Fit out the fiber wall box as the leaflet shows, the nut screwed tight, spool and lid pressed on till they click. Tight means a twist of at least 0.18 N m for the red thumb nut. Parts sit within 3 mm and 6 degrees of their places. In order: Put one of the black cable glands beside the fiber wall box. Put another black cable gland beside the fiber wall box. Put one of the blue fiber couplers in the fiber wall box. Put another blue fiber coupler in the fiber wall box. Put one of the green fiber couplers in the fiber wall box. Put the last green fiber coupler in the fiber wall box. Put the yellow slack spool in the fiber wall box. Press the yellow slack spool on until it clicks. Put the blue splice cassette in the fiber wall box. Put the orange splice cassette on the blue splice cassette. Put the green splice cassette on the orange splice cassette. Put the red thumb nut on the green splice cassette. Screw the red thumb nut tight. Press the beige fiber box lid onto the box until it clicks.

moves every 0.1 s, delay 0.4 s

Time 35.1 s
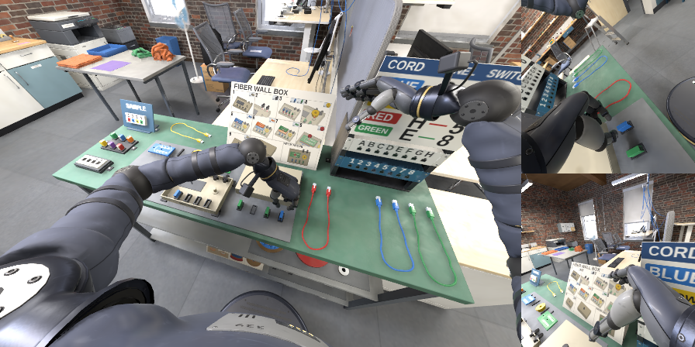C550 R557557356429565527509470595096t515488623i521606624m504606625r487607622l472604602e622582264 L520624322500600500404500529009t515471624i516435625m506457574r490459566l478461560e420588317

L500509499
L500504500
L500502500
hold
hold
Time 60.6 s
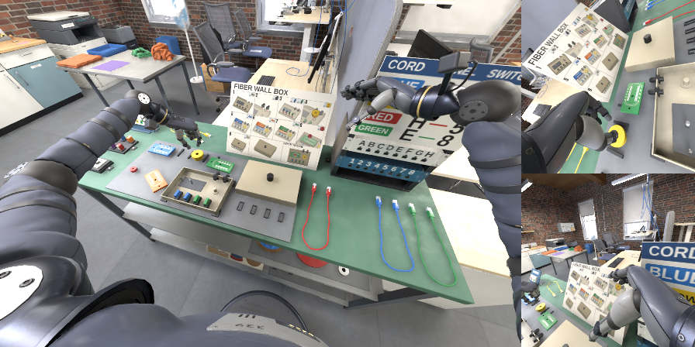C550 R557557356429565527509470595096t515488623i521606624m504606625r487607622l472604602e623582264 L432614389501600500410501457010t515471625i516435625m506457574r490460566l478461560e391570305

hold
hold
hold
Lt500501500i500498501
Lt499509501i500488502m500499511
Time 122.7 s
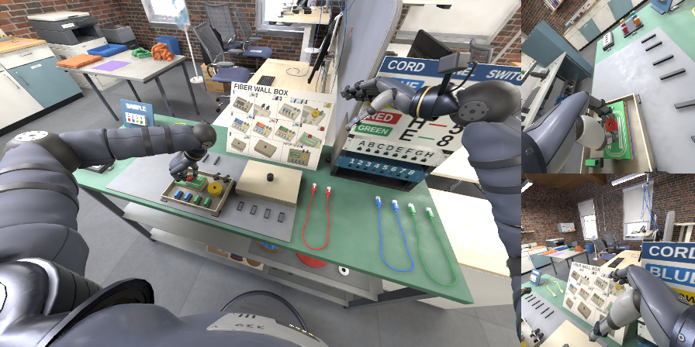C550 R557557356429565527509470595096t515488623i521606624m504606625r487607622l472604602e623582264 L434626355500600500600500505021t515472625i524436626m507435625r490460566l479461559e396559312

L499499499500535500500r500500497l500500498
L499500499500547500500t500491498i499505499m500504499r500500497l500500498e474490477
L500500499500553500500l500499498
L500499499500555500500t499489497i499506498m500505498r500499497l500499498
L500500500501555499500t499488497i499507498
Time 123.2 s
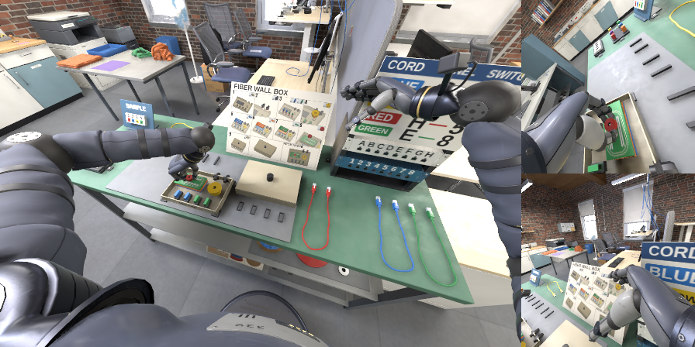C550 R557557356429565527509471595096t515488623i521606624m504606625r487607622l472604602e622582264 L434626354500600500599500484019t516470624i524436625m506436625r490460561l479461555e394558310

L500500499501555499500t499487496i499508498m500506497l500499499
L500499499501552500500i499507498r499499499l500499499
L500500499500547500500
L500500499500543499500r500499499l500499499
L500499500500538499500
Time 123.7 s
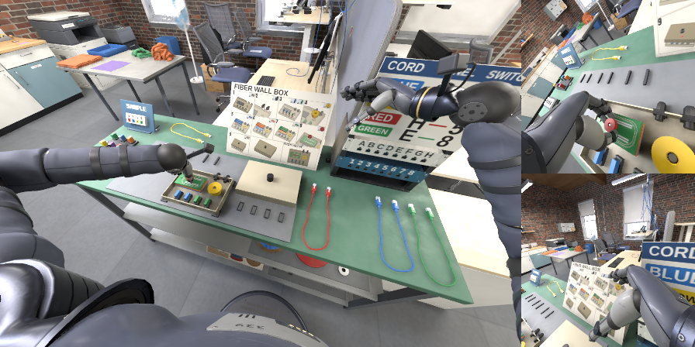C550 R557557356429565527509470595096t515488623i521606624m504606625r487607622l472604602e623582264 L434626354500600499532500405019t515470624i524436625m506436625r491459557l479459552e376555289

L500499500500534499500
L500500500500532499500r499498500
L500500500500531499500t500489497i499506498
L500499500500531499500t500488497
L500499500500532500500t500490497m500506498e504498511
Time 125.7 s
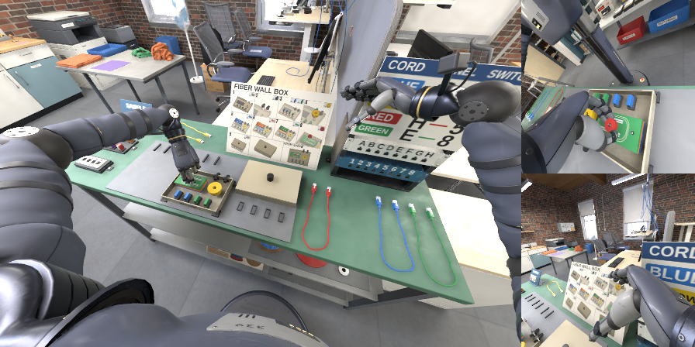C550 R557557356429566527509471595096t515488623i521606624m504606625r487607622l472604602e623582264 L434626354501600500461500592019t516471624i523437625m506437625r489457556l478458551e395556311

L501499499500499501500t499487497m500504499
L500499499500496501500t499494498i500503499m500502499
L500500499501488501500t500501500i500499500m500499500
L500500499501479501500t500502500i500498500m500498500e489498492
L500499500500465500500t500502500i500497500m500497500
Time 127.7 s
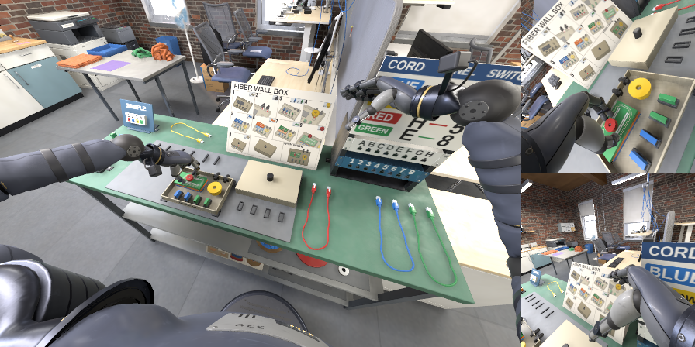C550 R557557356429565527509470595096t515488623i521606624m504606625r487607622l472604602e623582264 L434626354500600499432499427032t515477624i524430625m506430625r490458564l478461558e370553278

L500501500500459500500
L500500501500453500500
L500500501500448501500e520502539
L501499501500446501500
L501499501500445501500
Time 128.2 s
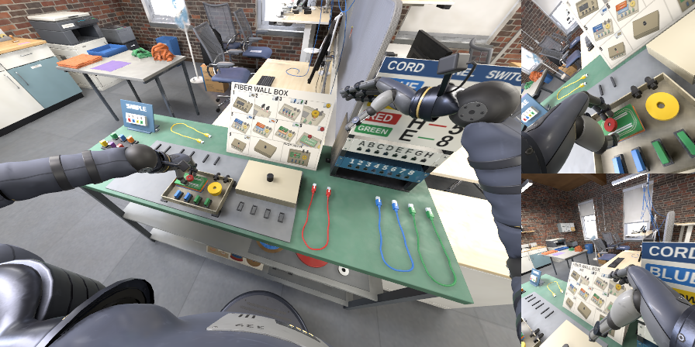C550 R557557356429565527509470595096t515488623i521606624m504606625r487607622l472604602e623582264 L434626354500600499487500401032t515477624i524430625m506430625r490460566l479461560e371554279

L500501500499444501500e533506542
L500501499499444501500
L500499500499447501500
L501500499499457500500e524506521
L501500499499469500500
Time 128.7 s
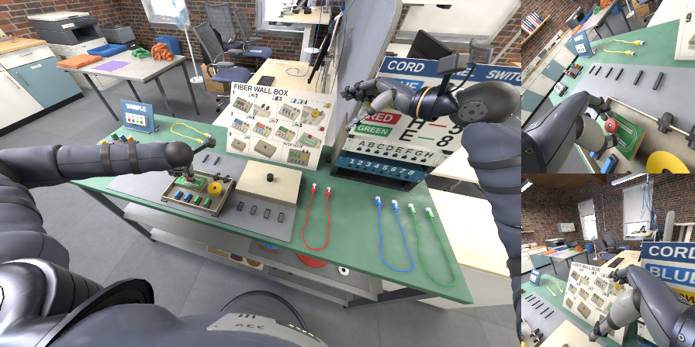C550 R557557356429566527509470595096t515488623i521606624m504606625r487607622l472604602e622582264 L434626354501600501581500441032t515477624i524430625m506430625r490460566l478461560e385557302

L500500500499484500500
L500500500499495500500
hold
hold
Lt500495500i500504500m500505500
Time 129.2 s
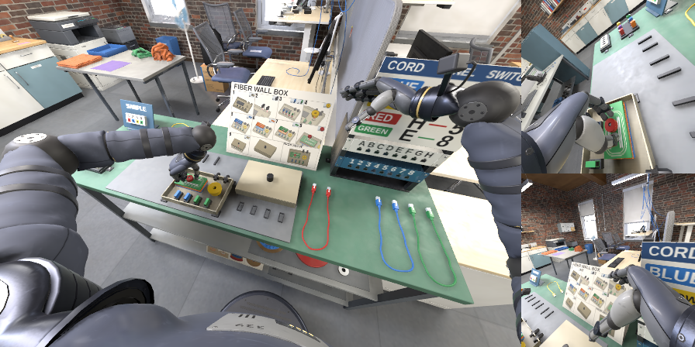C550 R557557356429565527509470595096t515488623i521606624m504606625r487607622l472604602e622582264 L434626354500600501600500504032t515477624i524430625m506430625r490460566l478461560e395559311

hold
Lt499495500i500504500m500505500
Lt499495500i500504500m500505500
Lt500496500i500504500m500501500
Lt500501500i500504500m500499500
Lt500495499i499501500m500503499l500500499
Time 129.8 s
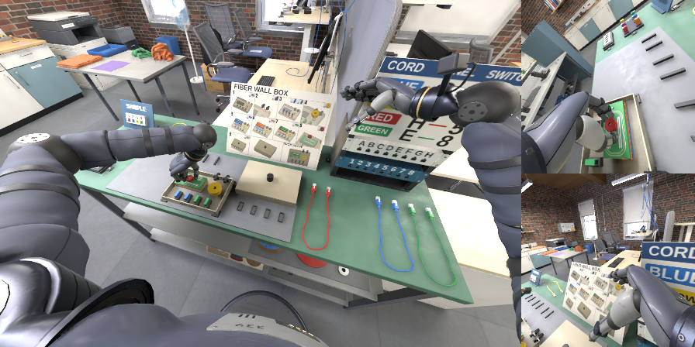C550 R557557356429565527509470595096t515488623i521606624m504606625r487607622l472604602e622582264 L434626354500600500600500505024t515473624i524434625m506434625r490460566l478461560e396560312

Lt501490497i499503499m500506498r500500498l500500498
L500500499500503500500t501491498i499502499r500500497l501500497
L500500499500512500500t501490497i500503498r500500497
L500500500500524500500i499504498r500500497l501499497
L500500500500539500500t499490497i499504499r500500497
L500500500500550500500r500500497l500500498
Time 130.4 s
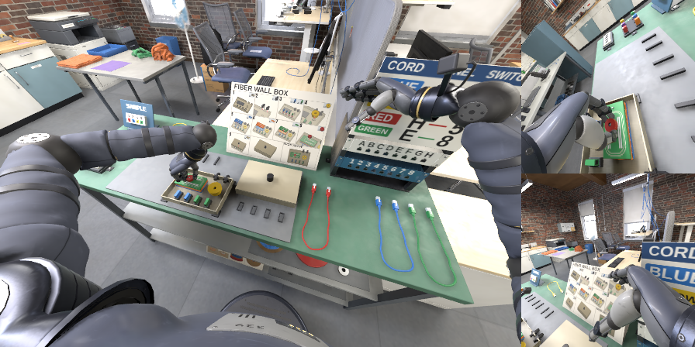C550 R557557356429565527509470595096t515488623i521606624m504606625r487607622l472604602e623582264 L434626354500600500600500505019t515470624i524436625m506436625r490460565l478461558e396560312

L500500500500554500500r500499497l500500498e467491467
L500500500500555499500t500489497i500505499m500506498l500500498
L500500500500555499500t500487497r500499497l500499498
L500500500501554499500t501486496i499506498m499507497l500499498
L500500500501550500500r500499498
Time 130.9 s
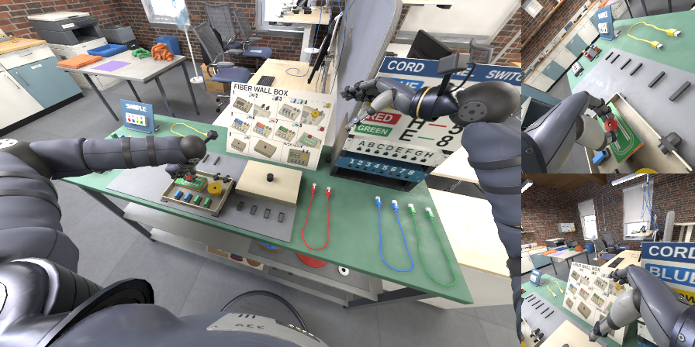C550 R557557356429565527509470595096t515488623i521606624m504606625r487607622l472604602e622582264 L434626354500600499583500444019t515470624i523436625m506436625r490460560l479460554e388558305

L500500500500546500500l500499499
L500500500500541499500r500498499
L500500500500536499500
L500500500500533499500
L500500500500532499500
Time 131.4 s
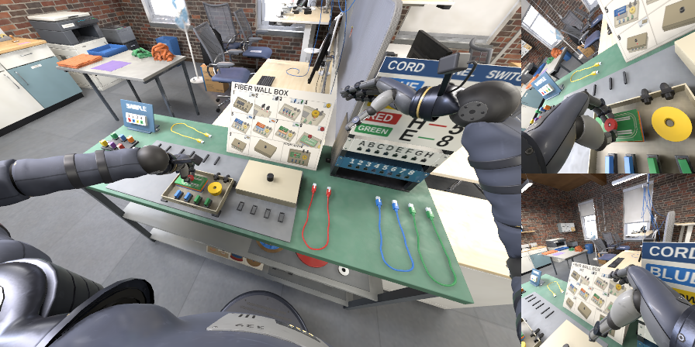C550 R557557356429565527509470595096t515488623i521606624m504606625r487607622l472604602e623582264 L434626354499600500500500400018t515470624i523436625m506436625r490459557l478459551e373555284

L500500501501532500500
L501500501501532500500e503497508
L501500501500532500500
L500500500500535500500t499486496i500505499m501506498
L501500500500540500500
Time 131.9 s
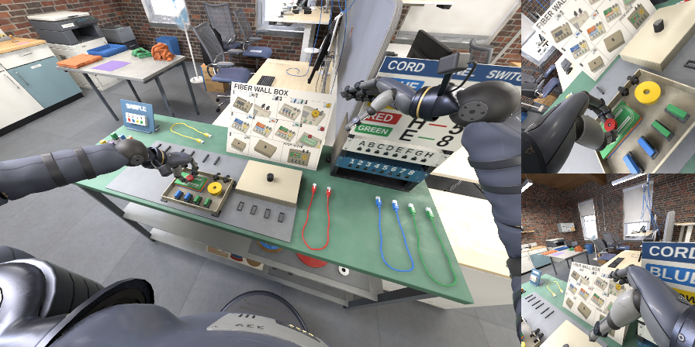C550 R557557356429565527509470595096t515488623i521606624m504606625r487607622l472604602e623582264 L434626354500600499439499420018t515470624i523436625m505436625r490457556l478458551e370554277

L501500500500544500500
L501500500500549500500
L501500500499553500500
L502500500499555500500e530504541
L502500500500556500500
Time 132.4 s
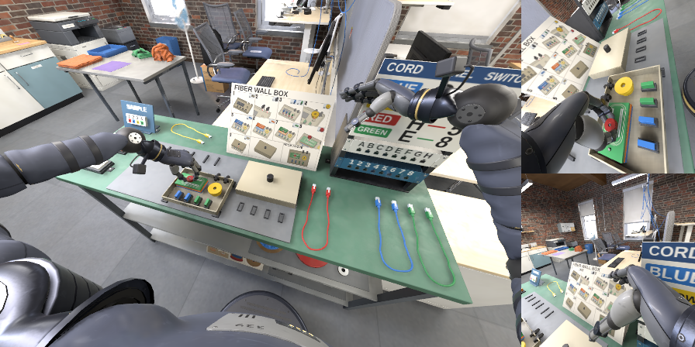C550 R557558356429565527509470595096t515488623i521606624m504606625r487607622l472604602e623583264 L434627354499600500403500474018t515470624i524437625m507436625r490457556l478458551e373555284

L502500499500556501500
L501500499499553501500e534497533
L501500499499543501500
L501500499500531502500
L501500499500517502500
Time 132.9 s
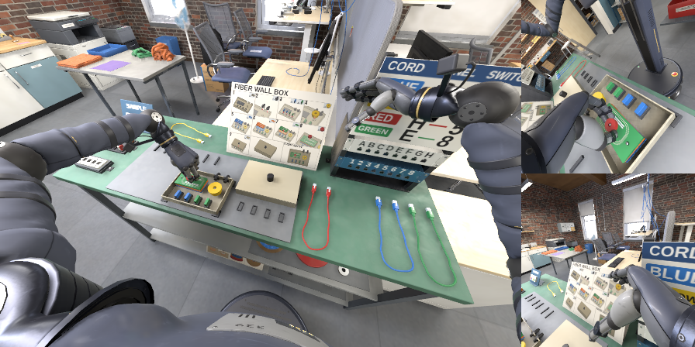C550 R557557356430566527509470595096t515488623i521606624m504606625r487607622l472604602e623582264 L434626355501600501425500566018t515470624i524437625m507437625r490457556l478458551e386557303

hold
hold
hold
L501500499500498501500t499490497i499503499m499504499
L501500499500496500500t500497500i500501500m500501500
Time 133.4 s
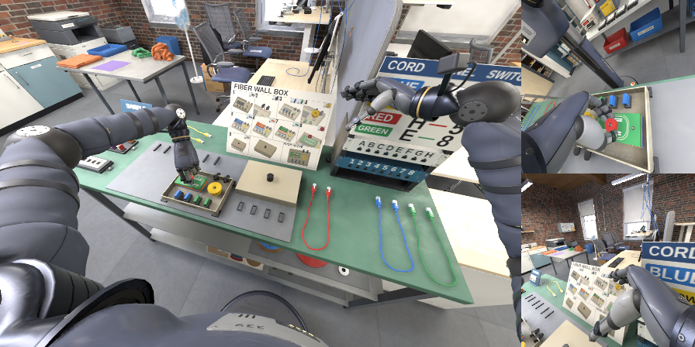C550 R557557356429565527509470595096t515488623i521606624m504606625r487607622l472604602e623582264 L434626355501600500473500596018t515470624i524437625m507437625r490457556l478458551e397557313

L501500499500489500500t500501500i500499500m500499500
L501500499500480501500t500502500i500498500m500498500
L500500499500465501500t500503500i500496500m500496500e480498483
L499500499500452500500t500504500i500495500m500495500
L498500499500446500500t500504499m500496500r500503503l500500503
L498500499500444500500m500497500r500502506l501502505e467496463
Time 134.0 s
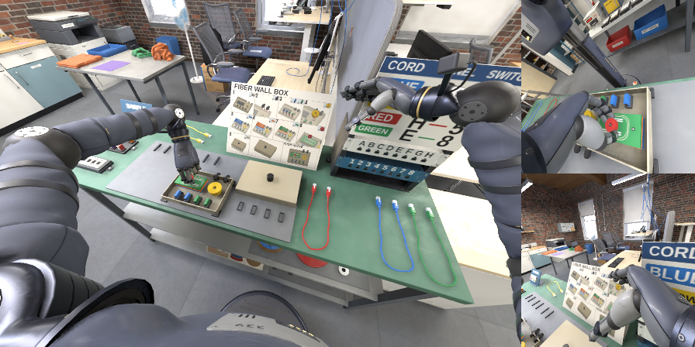C550 R557557356429565527509470595096t515488623i521606624m504606625r487607622l472604602e623582264 L434626355501600500466500594020t515472625i524436625m507436625r490457556l478458551e397557312

L498500499500444500500t500501500r500501504l501503504
L499499499500445500500r500500503l501502504
L500499499500450499500r500500502l500501504
L500500500501455500500t500499500r500500502l500500503
L500501499501459500500r500500502
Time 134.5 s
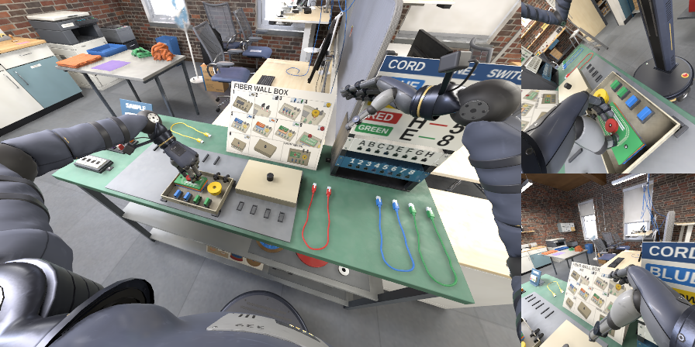C550 R557557356429565527509471595096t515488623i521606624m504606625r487607622l472604602e623582264 L434626355499600500407499537032t515477624i524430625m506430625r490460559l478459554e383556299

L500499499501464500500r500500502
L500499499500467500500r500500502
L501500500500468500500r500500502
L501500500500468500500
L500500500500468500500
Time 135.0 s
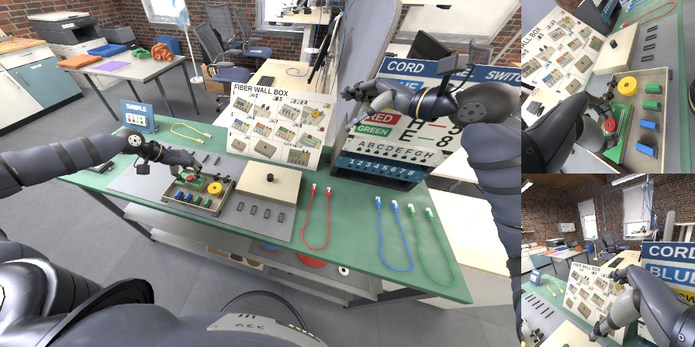C550 R557558356429565527509470595096t515488623i521606624m504606625r487607622l472604602e623582264 L434627354499600499413499450032t515477624i524430625m507430625r490460563l478461559e372554281

L500500500501467500500
L500500500501464500500
L500499501500458500500
L501499502500452500500e514502531
L501500501500448500500
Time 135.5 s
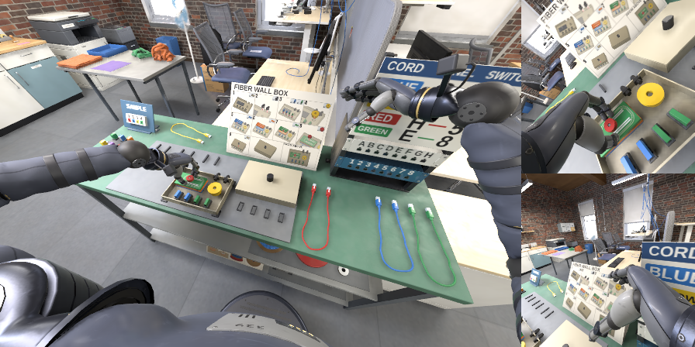C550 R557558356429565527509470595096t515488623i521606624m504606625r487607622l472604602e623582264 L434627354500600499456499410032t515477624i524430625m507430625r490460566l478461559e370554277

L500500501500446501500
L500501500499445501500e532507545
L500500500499444501500
L500499500499444501500e534506537
L501501499499448501500
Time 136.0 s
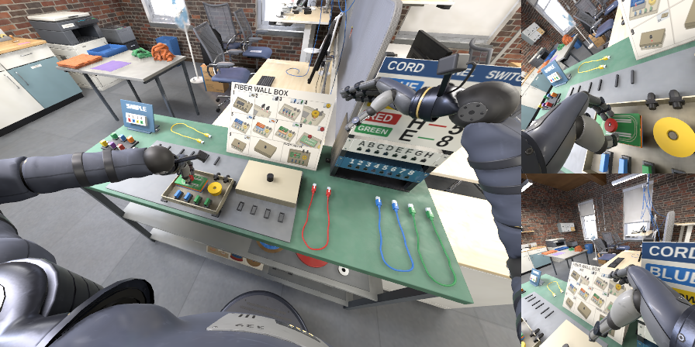C550 R557557356429566527509470595096t515488623i521606624m504606625r487607622l472604602e623582264 L434626354501600500534500406032t515477624i524430625m507430625r490460566l478461559e376556289

L501500500499458501500
L500500499499471500500
L500500499499485500500
hold
hold
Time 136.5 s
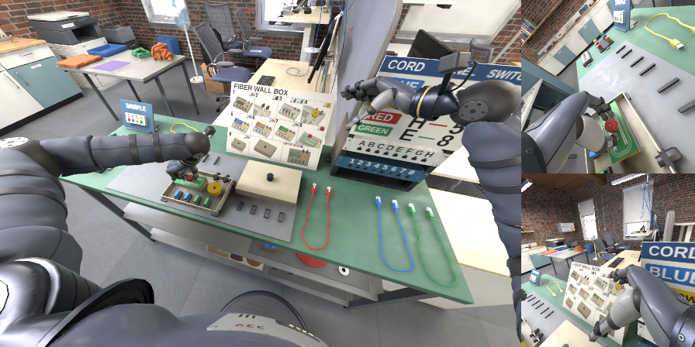C550 R557557356429565527509470595096t515488623i521606624m504606625r487607622l472604602e622582264 L434626355500600501598500478032t515477624i524430625m507430625r490460566l478461559e392559308

hold
Lt500495500i499504500m500505500
hold
Lt500495500i500504500m500505500
Lt500495500i500504500m500505500
Li500504500m500505500
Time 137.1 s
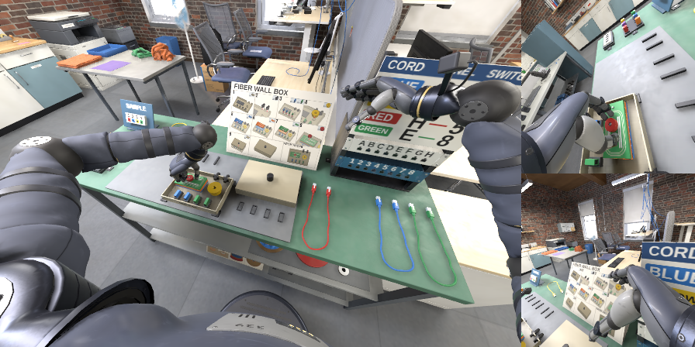C550 R557557356429565527509470595096t515488623i521606624m504606625r487607622l472604602e622582264 L434626354500600500600500506031t515476624i524430625m507430625r490460566l478461559e396561312

Lt500497499i500501500m500501499
Lt501492498i499503499m500503498r500500498l500500499
Lt501486496i499505498m499506497r500500497l501500497
L500500500500504500500t501486496i499506498
L500499500500514500500t501486496i499507498m500508498r500500497l501499497
L499499500500526500500r500500497
L499500500500540500500l500500498e481490484
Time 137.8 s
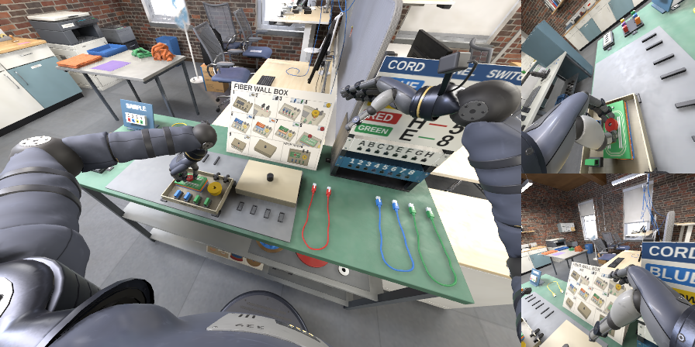C550 R557557356429565527509470595096t515488623i521606624m504606625r487607622l472604602e623582264 L434626354500600500600500505021t515471625i524435626m507436625r490460565l478461559e396561312

L500500500500550500500i499507498r500500497l500500498
L500500500500554499500
L500500501500555499500r500499497l500499498
L500500500501555500500
L501500500501554500500
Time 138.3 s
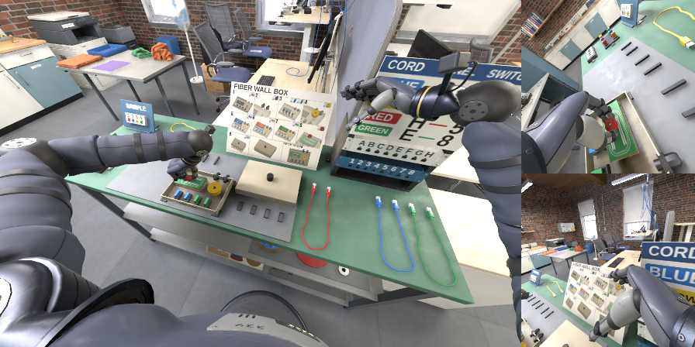C550 R557557356429565527509470595096t515488623i521606624m504606625r487607622l472604602e622582264 L434626354500600499591500459018t516470624i523436625m507437626r491460560l479460554e388558305

L501500500500550499500r499499499l500499499
L501500500500546499500
L501500500500541499500
L501500500500536499500r500499499
L501500500500533499500
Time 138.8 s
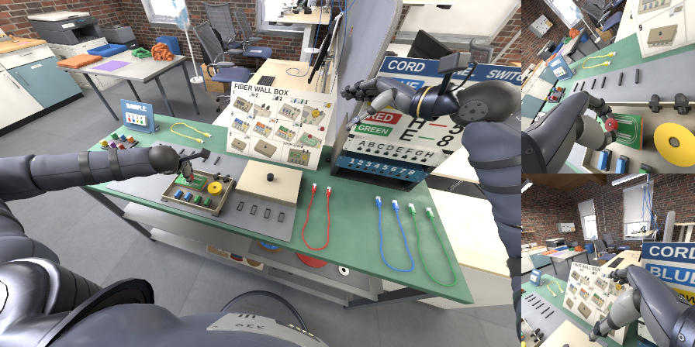C550 R557557356429565527509470595096t515488623i521606624m504606625r487607622l472604602e623582264 L434626355499600500524500403018t516470624i523436625m507437625r491459557l479459552e375556287

L501500500501532500500
L501500500501532500500e500497504
L501500500500532500500
L501500500500532500500
L501500499500535500500
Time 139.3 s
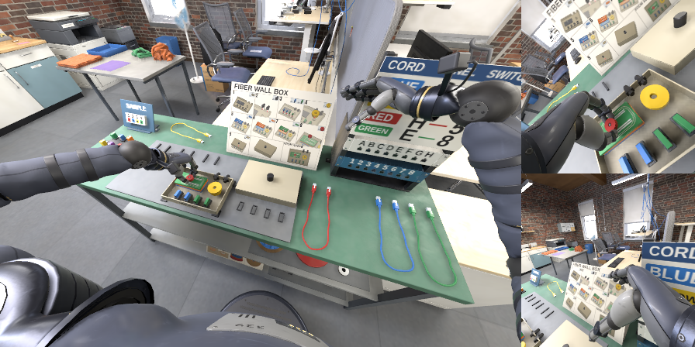C550 R557557356429565527509470595096t515488623i521606624m504606625r487607622l472604602e623582264 L434626354500600499453499412018t515470624i523436625m507437625r490458556l478458551e370554277

L501500500500540500500
L501500500500544500500
L501500499499549499500
L501500499499553500500
L501500500500555500500e530505540
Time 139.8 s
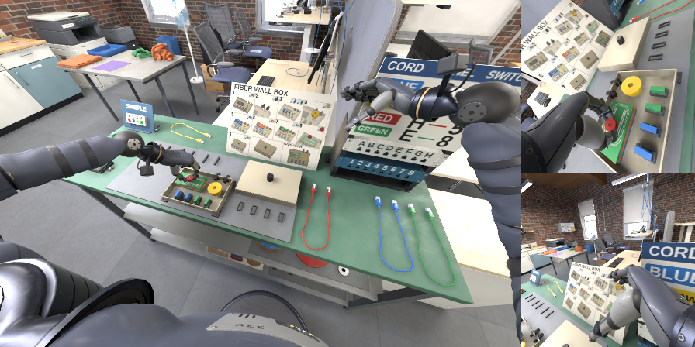C550 R557557356429565527509470595096t515488623i521606624m504606625r487607622l472604602e623582264 L434627355499600500411499454018t516470624i523436625m507437625r490458556l478458551e372554282

L501500500500555500500
L500500499500555501500t498486496i499506499m499506497e533501535
L500500499500552501500e532496531
L500499500500542501500
L500499500500529501500
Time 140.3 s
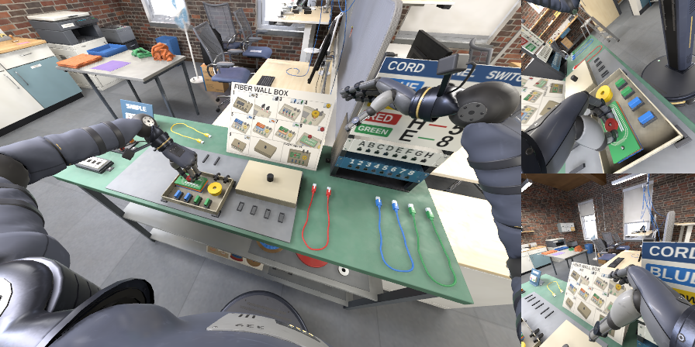C550 R557557356430566527509470595096t515488623i521606624m504606625r487607622l472604602e623582264 L434627355500600500409500542018t516470624i523436625m507438625r490458556l478458551e383558299

L500500500500515501500
hold
hold
L500500500500499501500t498487496m500505498
L500500500500496501500t499494498i500502499m500502499
